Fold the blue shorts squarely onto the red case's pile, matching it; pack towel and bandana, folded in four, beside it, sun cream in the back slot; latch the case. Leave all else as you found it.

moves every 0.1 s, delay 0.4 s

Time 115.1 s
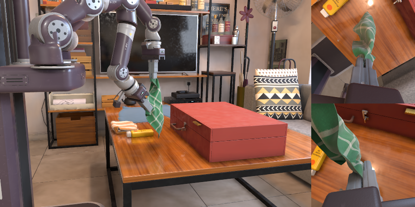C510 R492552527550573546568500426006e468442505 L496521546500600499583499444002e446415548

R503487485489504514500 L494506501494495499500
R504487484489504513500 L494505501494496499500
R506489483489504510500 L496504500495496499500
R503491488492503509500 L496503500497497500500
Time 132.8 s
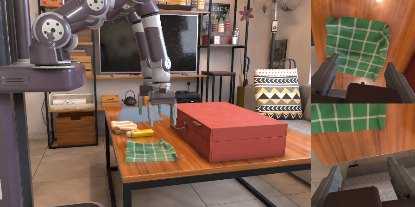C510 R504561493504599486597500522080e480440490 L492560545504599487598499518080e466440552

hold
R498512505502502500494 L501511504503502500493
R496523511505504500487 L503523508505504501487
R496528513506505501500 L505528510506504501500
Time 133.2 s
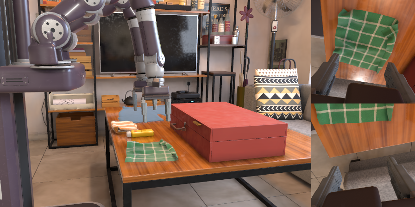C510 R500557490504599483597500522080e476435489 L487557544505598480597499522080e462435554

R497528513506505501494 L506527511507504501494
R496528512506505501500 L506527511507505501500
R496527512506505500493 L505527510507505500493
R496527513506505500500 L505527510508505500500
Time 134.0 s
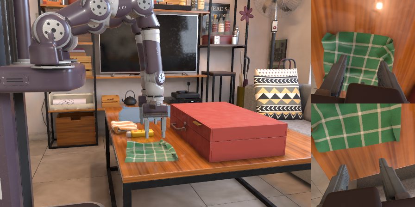C510 R498576499501600496599500511054e482450494 L491576551501600495599500512054e471451553

R499518500 L499518500
R499519500 L499519500
R499517500 L499517500
R499510499 L500510500
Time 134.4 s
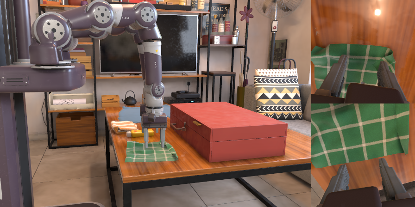C510 R497587501500600500600500508054e485460496 L493586553500600500600500508054e474461552

hold
L499499500
hold
R500500500500500500495 L499499500500499500495
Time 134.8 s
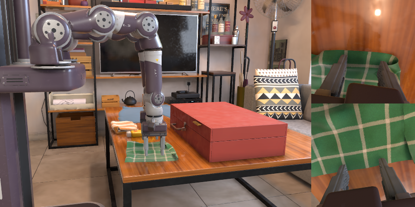C510 R497595501500600500600500508054e486468496 L493594553500600500600500508054e475469552

R500502500 L501501500500497500500
R500503500500500500495 L503504500500496500490
R501504500 L503505501500495500500
R501505501 L503504501501495500500
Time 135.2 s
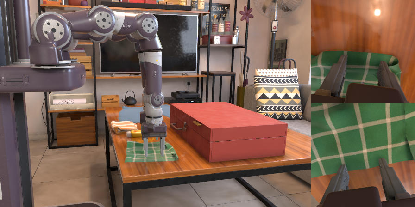C510 R497595501500600500600500508054e486469496 L493595553500600500600500508054e475470553

R500505500 L502505500
R500505500 L500505500
R500505500 L499505500500500499500
R499505500 L499505500
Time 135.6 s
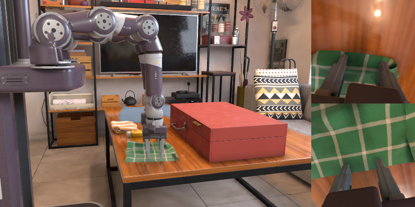C510 R498597501500600500600500508044e486471496 L494596553500600500599500515045e475472553

hold
hold
hold
hold
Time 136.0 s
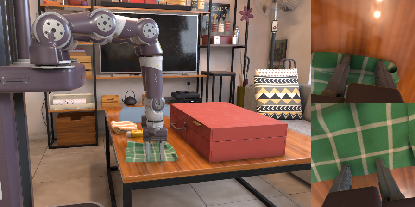C510 R498599501500600500600500508044e487473496 L494599553500600501599500516044e475474553

L500500500
R499501500500500500493 L500500500500500500492
hold
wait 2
R500501500500500500495 L499501500500500500496
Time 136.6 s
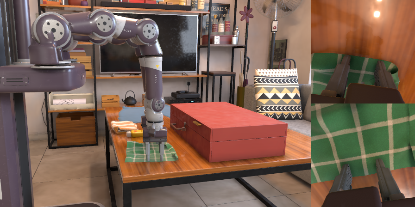C510 R498600501500600500600500508043e487474496 L495600553501600501599499516044e475475553

hold
hold
R500501499500501500494 L499500500500500500493
hold
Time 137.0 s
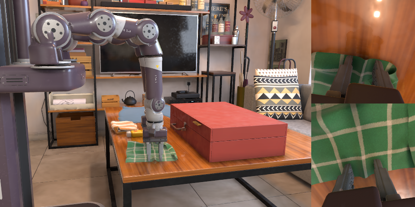C510 R498600501500600500600500508032e487474496 L495600553501600501599499516032e475475553

R499501500
hold
R499501499500500499494 L499501499500500500495
hold
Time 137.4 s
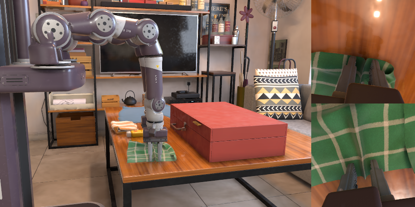C510 R498600501500600500600500507026e487474496 L495600553501600501599499516025e475475553

hold
R499501500500500500500
R499501500500500500495 L499500500500500500494
hold
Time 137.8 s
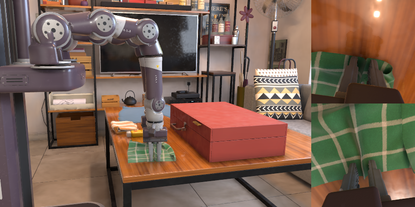C510 R498600501500600500600500508020e487474496 L495600553501600501599499516020e475475553

hold
hold
R499501499500500500492 L500501500500500500493
R499501499500500500492 L500501500500500500493
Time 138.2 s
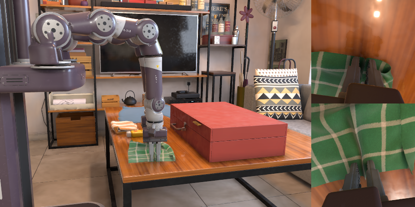C510 R498600501500600500600500508015e487474496 L494600553501600501599499516014e475475553

R499501500500500500495 L499500500500500500495
hold
hold
hold
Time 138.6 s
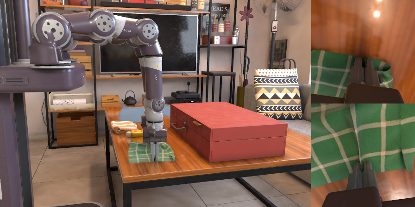C510 R498600501500600500600500508005e487474496 L495600553501600500599499516006e475475553

hold
hold
hold
hold
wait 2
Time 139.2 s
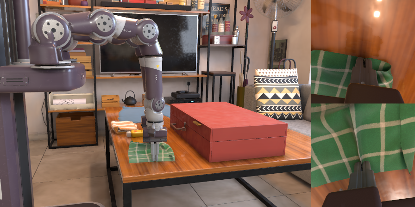C510 R498600501500600500600500508002e487474496 L495600553501600500599499516002e475475553

R499496499 L499495500
R499491499500499500500 L499490500
R500487500 L499487499
R500486500500499500500 L499486499
R500486499500499500500 L499486500
R500486499500498500500 L499486500
R501482499500498500500 L497482498
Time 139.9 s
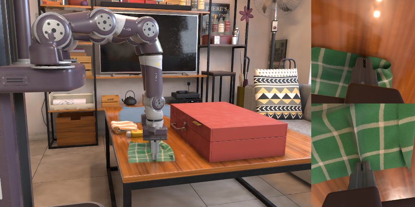C510 R498597501500600500600500509002e487472496 L494597553501600500599499516002e475473553

R502477499500497500500 L496477497500499500500
R501475499500497500500 L495475498500498500500
R501474499500497500500 L494475498500498501500
R502474498500497500500 L494475497500498501500
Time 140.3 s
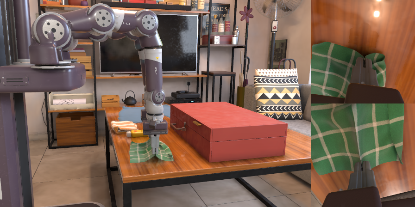C510 R498591501500600500599500511002e486466496 L494591553501600500599499516002e475467553

R502475498500497501500 L494475497500498500500
R502475499499497501500 L494475497500498500500
R502475499499496500500 L495475497500498501500
R502475499500496500500 L495475498500498501500
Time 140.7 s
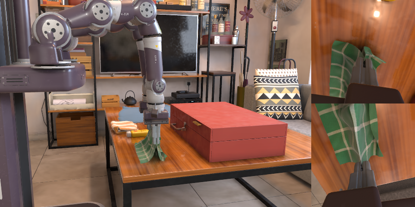C510 R499580501501600500599499515002e485456494 L492580552501600500598499519002e473457552

R502477499500497500500 L495476498
R501486499 L497485498500499500500
R500495499
R500499500 L499500500
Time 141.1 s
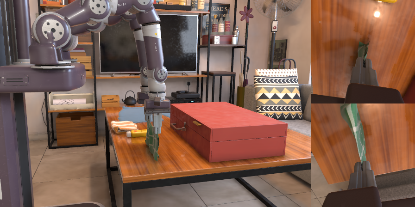C510 R500569500500600500598500520002e482446492 L490569551501600500598499522002e469447551

hold
hold
hold
hold
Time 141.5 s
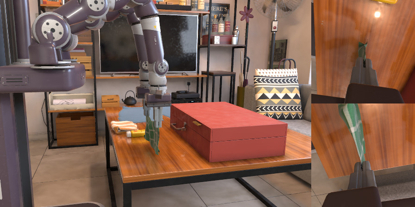C510 R501564500500600500597500522002e480441490 L489564550500600500597499523002e466441550

hold
hold
hold
hold
